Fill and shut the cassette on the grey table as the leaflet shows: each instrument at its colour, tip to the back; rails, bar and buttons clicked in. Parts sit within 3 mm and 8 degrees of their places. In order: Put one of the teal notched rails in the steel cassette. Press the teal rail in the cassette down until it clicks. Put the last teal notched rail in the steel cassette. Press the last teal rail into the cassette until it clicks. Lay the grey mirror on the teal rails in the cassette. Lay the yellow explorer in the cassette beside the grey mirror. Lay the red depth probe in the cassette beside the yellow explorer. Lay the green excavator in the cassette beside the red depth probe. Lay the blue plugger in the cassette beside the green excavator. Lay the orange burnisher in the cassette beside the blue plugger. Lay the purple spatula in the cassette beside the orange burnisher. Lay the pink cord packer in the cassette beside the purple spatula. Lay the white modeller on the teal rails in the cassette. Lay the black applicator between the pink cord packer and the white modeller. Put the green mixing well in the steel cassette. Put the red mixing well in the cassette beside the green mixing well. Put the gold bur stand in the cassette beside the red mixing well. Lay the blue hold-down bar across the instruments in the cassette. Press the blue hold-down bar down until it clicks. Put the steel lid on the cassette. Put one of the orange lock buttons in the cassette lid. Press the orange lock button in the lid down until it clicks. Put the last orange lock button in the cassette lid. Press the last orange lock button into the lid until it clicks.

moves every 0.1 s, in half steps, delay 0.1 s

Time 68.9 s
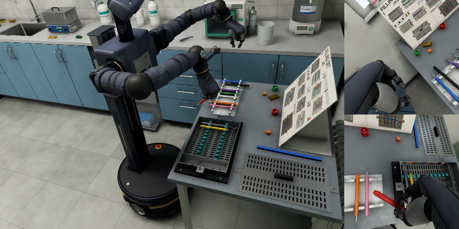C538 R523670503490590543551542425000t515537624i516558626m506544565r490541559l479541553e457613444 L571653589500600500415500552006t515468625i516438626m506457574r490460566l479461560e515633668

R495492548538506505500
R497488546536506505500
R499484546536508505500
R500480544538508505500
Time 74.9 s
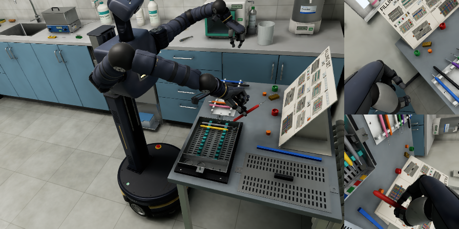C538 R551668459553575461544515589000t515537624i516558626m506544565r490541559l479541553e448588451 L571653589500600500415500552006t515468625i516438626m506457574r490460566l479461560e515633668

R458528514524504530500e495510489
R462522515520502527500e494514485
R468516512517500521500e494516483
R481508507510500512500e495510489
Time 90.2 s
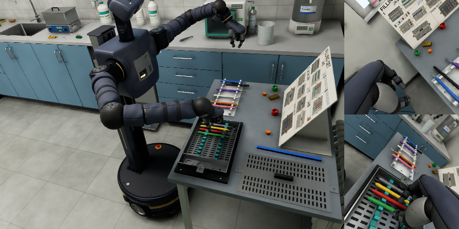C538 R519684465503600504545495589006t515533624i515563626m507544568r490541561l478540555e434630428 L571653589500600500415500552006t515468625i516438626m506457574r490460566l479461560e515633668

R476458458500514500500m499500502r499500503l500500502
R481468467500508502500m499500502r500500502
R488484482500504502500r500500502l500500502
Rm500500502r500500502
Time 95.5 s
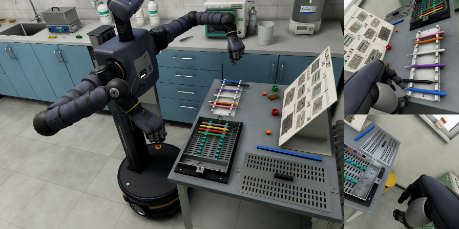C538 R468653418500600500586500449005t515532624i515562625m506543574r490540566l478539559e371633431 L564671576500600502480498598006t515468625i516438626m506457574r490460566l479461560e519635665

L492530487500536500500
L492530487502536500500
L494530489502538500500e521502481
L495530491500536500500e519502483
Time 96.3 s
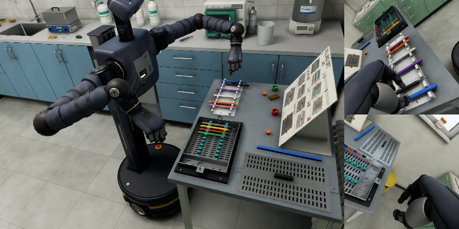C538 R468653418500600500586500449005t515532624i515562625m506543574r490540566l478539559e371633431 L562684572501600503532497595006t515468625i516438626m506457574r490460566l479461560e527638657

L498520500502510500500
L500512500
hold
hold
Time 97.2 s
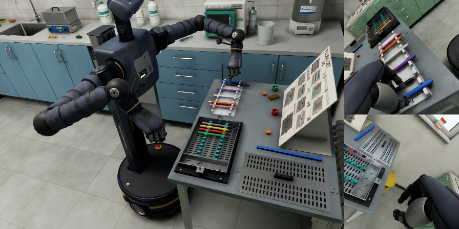C538 R468653418500600500586500449005t515532624i515562625m506543574r490540566l478539559e371633431 L562693572502600503538497593006t515468625i516438626m506457574r490460566l479461560e528640656

L500524500
L500516500
L500510500
hold
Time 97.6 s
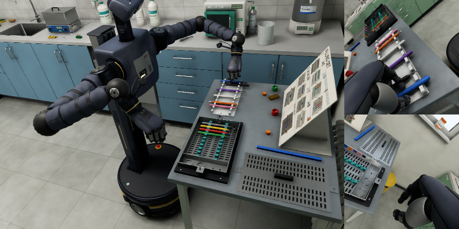C538 R468653418500600500586500449005t515532624i515562625m506543574r490540566l478539559e371633431 L562697572502600503538497593006t515468625i516438626m506457574r490460566l479461560e529641655

hold
Lt500495500i500505500
Lt500494500
Lt500494500i500506500
Li501506500
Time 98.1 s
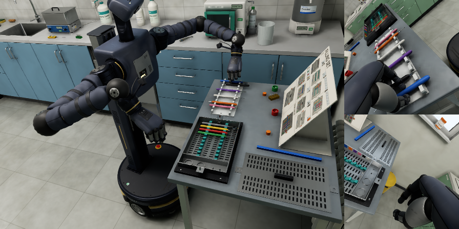C538 R468653418500600500586500449005t515532624i515562625m506543574r490540566l478539559e371633431 L562697571502600503538497593001t515465625i516441626m506457574r490460566l479461560e529641655

Lt500495498i501505498
Lt500493497i501507497m500500497r500500497l500500498
Lt501492497
Lt500490498i501509498m500500497l501500497
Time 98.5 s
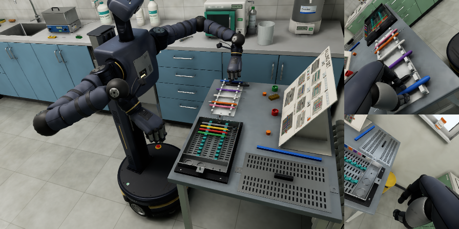C538 R468653418500600500586500449005t515532624i515562625m506543574r490540566l478539559e371633431 L562697571502600503538497593000t515464625i516443626m506457574r490460566l479461559e529641655

Lm500500497r500500497l501500497
Lt501491498m500500497
hold
L500498500m500500497r500499497l500499498
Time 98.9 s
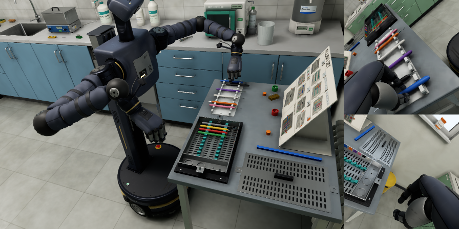C538 R468653418500600500586500449005t515532624i515562625m506543574r490540566l478539559e371633431 L562697572502600503538497593000t515463625i516443626m506456569r491460562l479461556e528641655

L500486500
L498472498
L495462489m500499498r499499499l500499499
L489460476
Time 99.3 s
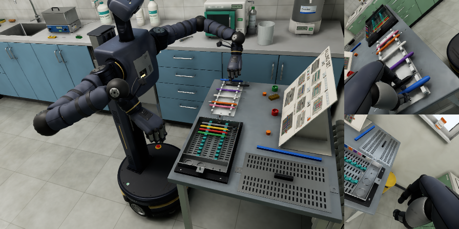C538 R468653418500600500586500449005t515532624i515562625m506543574r490540566l478539559e371633431 L562693571502600503537497593000t515463625i516443626m506456567r491459559l479460554e529640655

L481466451
L472474427
L465478410498500502500e535498451
L461482403e536498445
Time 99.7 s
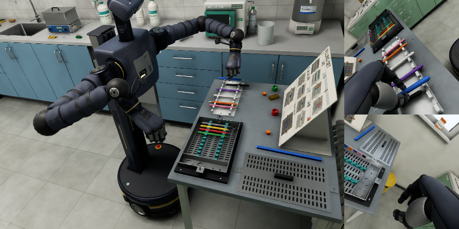C538 R468653418500600500586500449005t515532624i515562625m506543574r490540566l478539559e371633431 L558687561502600503538497593000t515463625i516443626m506455565r490459559l479459553e533640650

L459486403e537498437
L460490401498500500500e536500430
L462492401e533504426
L462494401498500500500e529502423
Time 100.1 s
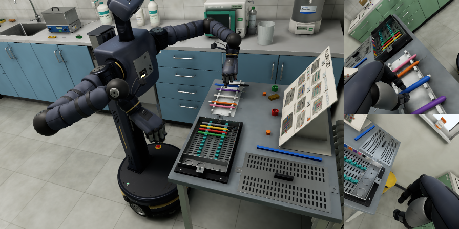C538 R468653418500600500586500449005t515532624i515562625m506543574r490540566l478539559e371633432 L549684540501600502538498593000t515463625i516443626m506455565r490459559l479459553e541640636

L460498401e526500417
L460498401496500499500e522496416
L462498401
L462498401498500502500
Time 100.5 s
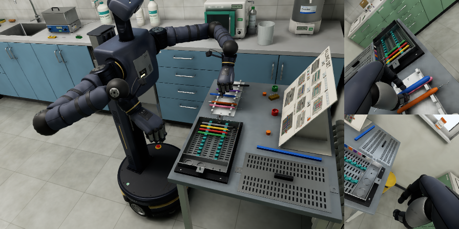C538 R468653418500600500586500449005t515532624i515562625m506543574r490540566l478539559e371633431 L540683517501600500538499593000t515463625i516443626m506455565r490459559l479459553e547640617

L460500401
L459504403496500499500
L462504401e493496410
L462506401e485498405
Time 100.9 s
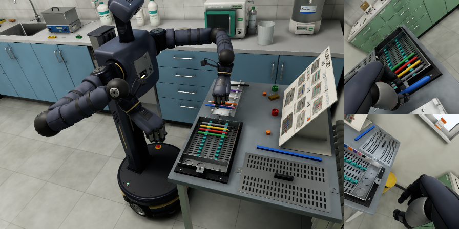C538 R468653418500600500586500449005t515532624i515562625m506543574r490540566l478539559e372633431 L531683495500600499538501593000t515463625i516443626m506455565r490459559l479459553e548640596

L461508403498500500500e479502406
L461512407496500501500e475504409
L467512418
L474514431
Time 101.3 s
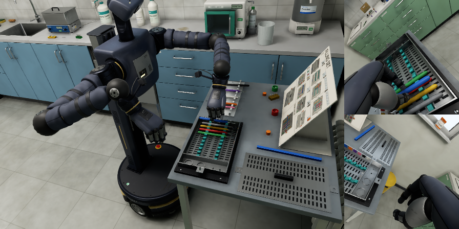C538 R468653418500600500586500449005t515532624i515562625m506543574r490540566l478539559e371633431 L522685471499600498538502592000t515463625i516443626m506455565r490459559l479459553e542640571

L483520453
L490524472
L495526489
L498524498
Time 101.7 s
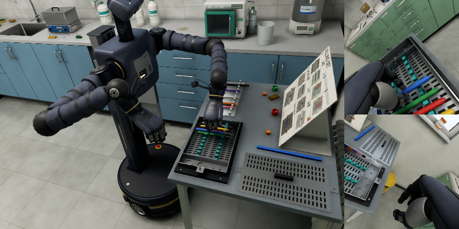C538 R468653418500600500586500449005t515532624i515562625m506543574r490540566l478539559e371633431 L518690462500600498538502592000t515463625i516443626m506455565r490459559l479459553e538643563

L500514500
hold
L500500502
hold
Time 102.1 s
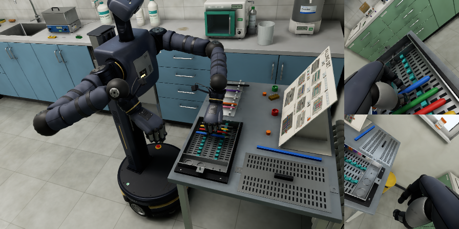C538 R468653418500600500586500449005t515532624i515562625m506543574r490540566l478539559e371633431 L518693462500600497538503592000t515463625i516443626m506455565r490459559l479459553e538644564

L502502502
L502508500500498500500
L502514500500496500500
L500514500
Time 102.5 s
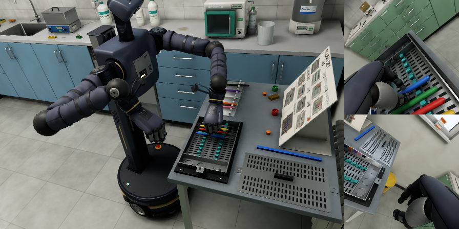C538 R468653418500600500586500449005t515532624i515562625m506543574r490540566l478539559e371633431 L518694462500600497537503593000t515463625i516443626m506455565r490459559l479459553e538645564

L500510500
L500506500
L500504502t500494498i501507497
Lt500498499i500503499
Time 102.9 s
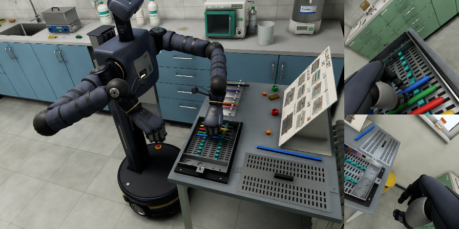C538 R468653418500600500586500449005t515532624i515562625m506543574r490540566l478539559e371633431 L518696462500600497536503593000t515463625i516443626m506455565r490459559l479459553e538646564

L500502500t500501500i500499500
Lt500502500i500498500
Lt500504500i499497500
Lt500505500i499496500
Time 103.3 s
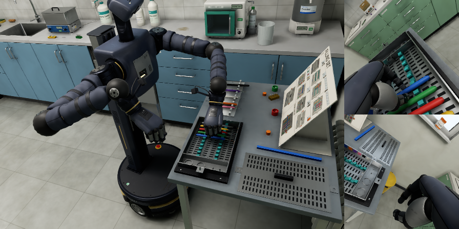C538 R468653418500600500586500449005t515532624i515562625m506543574r490540566l478539559e371633431 L518696462500600497536503593001t515464625i516440626m506455565r490459559l479459553e538646564

Lt500507500i499496499m500501503r500501503l500501502
Li500498499m500501504r500501505
Li500500499r500500504l501502503
Lt500507501m500500502r500499503l501502503
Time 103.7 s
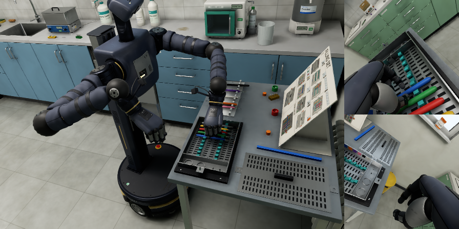C538 R468653418500600500586500449005t515532624i515562625m506543574r490540566l478539559e371633431 L518696462500600497536503593004t515466624i515437625m506456569r490460562l478460555e538646564

Li500501500m500500502r500500502
L502498502t500507501m500500502r500500502l500500502
Lt500507501m500500502
L501496504t500507502m500500502r500500502
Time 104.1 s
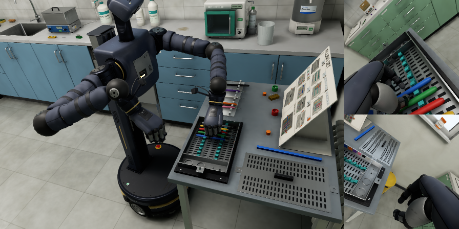C538 R468653418500600500586500449005t515532624i515562625m506543574r490540566l478539559e371633431 L518696462500600497536503593005t515467624i515438625m506456571r490459565l479462558e538646564

L501494504t500507502m500500502l500500501
L502496502m500500502
Lm500500502
Lt500506501
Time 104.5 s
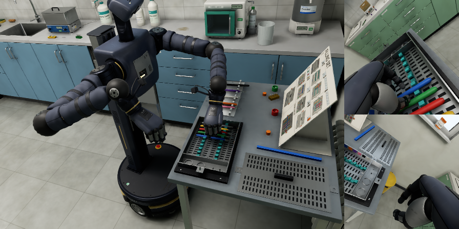C538 R468653418500600500586500449005t515532624i515562625m506543574r490540566l478539559e371633431 L518695462500600497536503593006t515469624i515438625m507457574r490459566l478462559e538646564

hold
L502498502
L502486502
L501470504500498500500e504478501
R505500509 L506454513t500499500e510468514
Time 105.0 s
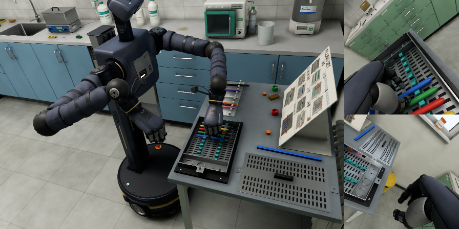C538 R468653418500600500586500449005t515532624i515562625m506543574r490540566l478539559e371633431 L518694462500600497536503593009t515472625i515438625m507457574r490459566l478462559e538645564

R512502518 L512446530500494500500t500496499
R524506532500494502500 L522446556500486500500t500495499
R534508547500488502500 L533450578500478500500
R543512563500478500500 L539456591502470502500
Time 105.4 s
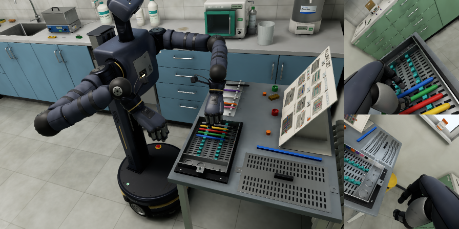C538 R472654423500600500587500452005t515532624i515562625m506543574r490540566l478539559e375632430 L522682471500600497529503596007t515470624i515438625m507457574r490459566l478461559e544636576

R550514570500470500500 L539462595502468502500t500499500e524466600
R552514572502466500500 L539466597502468500500e516464599
R550514570502464500500 L539470597502466500500e508470598
R550514570500464500500 L541472597502466500500
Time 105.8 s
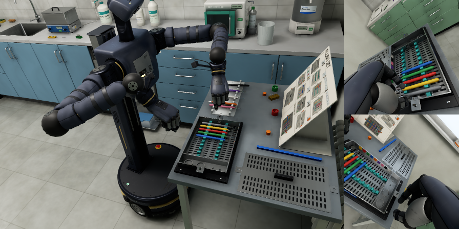C538 R483657438499600500596501473005t515532624i515562625m506543574r490540566l478539559e386631426 L531674492500600497504503600006t515469624i515438625m507457574r490459566l478462559e548629599

R550514572500464500500 L542474599502466500500
R552514572500464500500 L542474599502466500500
R552516572500464500500 L540476599502468500500
R550516570500464500500 L541476597502468500500e477486592
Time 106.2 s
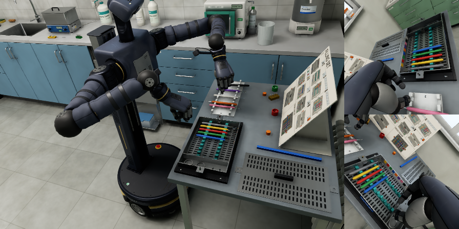C538 R494660454498600500600502500005t515532624i515562625m506543574r490540566l478539559e400631424 L540668514501600498478503598006t515468624i515438625m507457574r490459566l478461559e546627621

R550516570502464500500 L543478597502466500500
R550518570502464500500 L542478599502466500500
R550518570500464500500 L540480599502468500500
R550516572500466500500 L540480599502468500500
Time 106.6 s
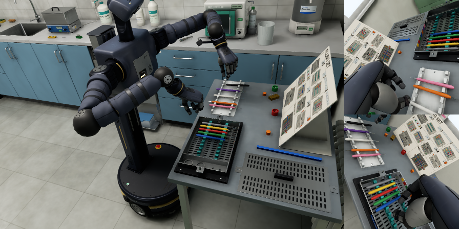C538 R505664469498600500596502528005t515532624i515562625m506543574r490540566l478539559e417632424 L549663536501600498454502589006t515468624i515438625m507457574r490459566l478462559e538627641

R550516572500466500500e577502513 L542480599502466502500
R550518570500464500500e580502520 L542480599502466502500
R550520570500464500500e579510524 L540480599502468500500
R550522570500464500500e581514530 L540482599502468500500
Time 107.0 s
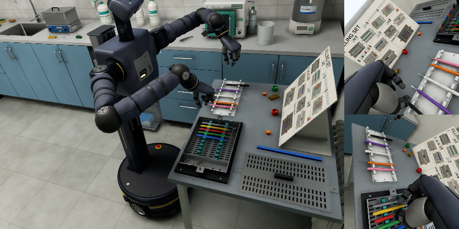C538 R515667483497600499587503550005t515532624i515562625m506543574r490540566l478539559e431632427 L557659555501600499435501576006t515468624i515438625m507457574r490459566l478462559e531628653

R551522568500464500500e577514537 L541482597502468500500
R549522570500464500500 L539482591502472500500
R549524570500466498500 L535486580502476500500
R549524568500466498500 L527490565502484500500
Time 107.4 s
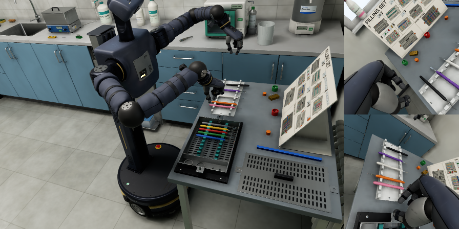C538 R528673501497600498567504574005t515532624i515562625m506543574r490540566l478539559e454636437 L567655579500600500418500557006t515468624i515438625m507457574r490459566l478462559e519631665

R549528568500464500500 L519492547502492500500
R545530565500466500500 L514494532
R542534559500470500500e558514559 L508496517
R536534548498480498500 L503498507
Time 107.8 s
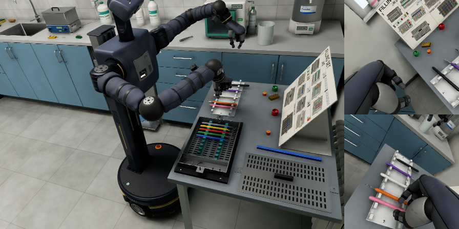C538 R537679514497600497548504588005t515532624i515562625m506543574r490540566l478539559e466640447 L571653588500600500415500552006t515468624i515438625m507457574r490459566l478461559e515632668

R527532536500488498500 L500498502
R515530522500494498500
R506524511
R502512502500498500500
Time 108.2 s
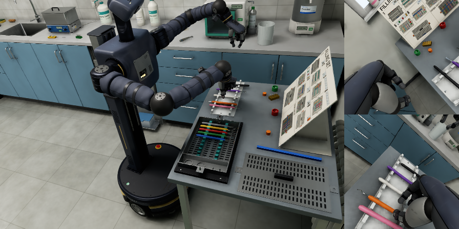C538 R544687523499600496537504593005t515532624i515562625m506543574r490540566l478539559e473644456 L571653589500600501415500552006t515468624i515438625m507457574r490459566l478462559e515633668

hold
hold
R498518500500502498500
R496536499
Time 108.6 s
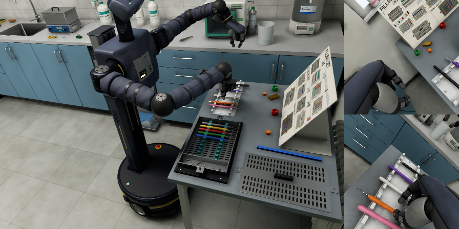C538 R544688523498600497536504593005t515532624i515562625m506543574r490540566l478539559e473644457 L571653589500600501415500552006t515468624i515438625m507457574r490459566l478461559e515633668

R496538501
R500530500
R500524500 L500500500
R500516500
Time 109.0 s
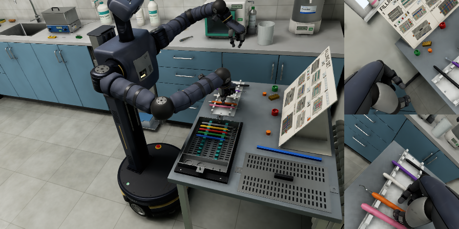C538 R543696523499600497537503593005t515532624i515562625m506543574r490540566l478539559e472649457 L571653589500600501415500552006t515468624i515438625m507457574r490459566l478462559e515633668

R500510500
hold
hold
Rt500504500i500496500
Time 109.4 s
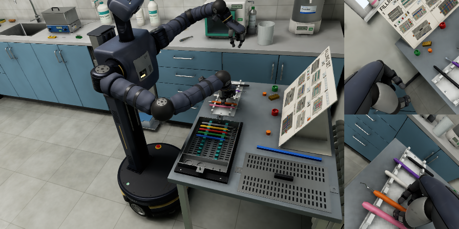C538 R543698523499600497537503593005t515532624i515562625m506543574r490540566l478539559e472650457 L571653589500600501415500552006t515468624i515438625m507457574r490459566l478461559e515633668

Rt500505500
Rt500505500i501495500
Ri501495500
Rt500503499i500497499
